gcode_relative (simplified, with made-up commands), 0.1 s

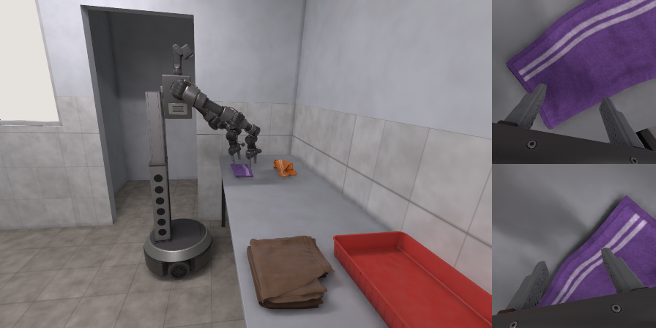R 594 -97 77, 12 10 -99, -72 -67 -16, 72. L 489 15 79, 22 1 -98, -71 -68 -17, 72. Base. Camera 91 -1797 638, 24 92 -30, 97 -24 4

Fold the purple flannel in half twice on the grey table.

T1 G91 G1 X-0.3 Y5.5 Z-0.5 A-0.6 B0.3 C3.4 S71.8
T2 G91 G1 X-2.2 Y-5.1 Z-0.5 A-1.1 B-0.1 C3.4 S72.4
